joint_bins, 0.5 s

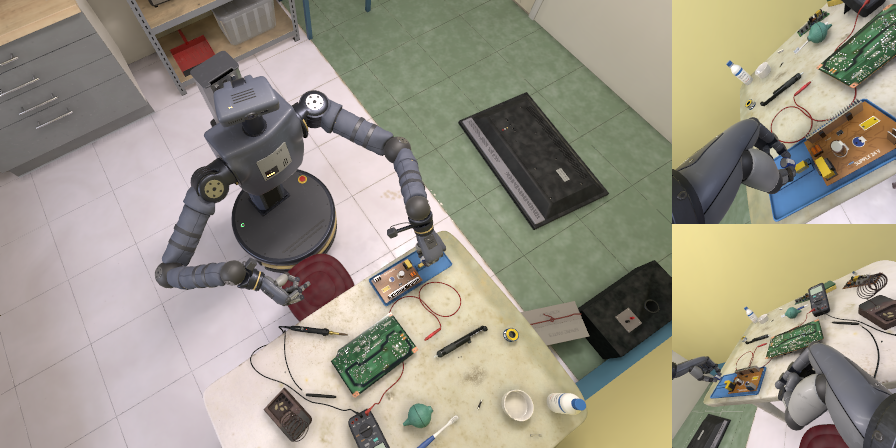R joints 35 61 -15 124 70 -55 88, 532 -194 914, 24 88 -42, 95 -29 -8, 0, tips 21 44 80, 18 48 125, 6 44 75, -10 40 66, -22 39 60. L joints 79 25 -54 71 52 -83 26, 705 156 843, 0 0 -100, -98 18 0, 3, tips 15 -32 124, 17 -57 126, 7 -44 65, -10 -41 57, -21 -41 52. Torso joints 453. Base. Camera 847 -287 2137, -31 22 -93, 65 76 -4

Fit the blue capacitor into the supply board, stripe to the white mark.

130 128 127 128 128 127 129 0 128 128 128 128 128 128 128 128 128 128 128 128 128 128 128 129 100 113 140 114 119 168 0 128 128 128 128 128 128 128 127 127 127 127 127 128 128 128 127 128 128 128
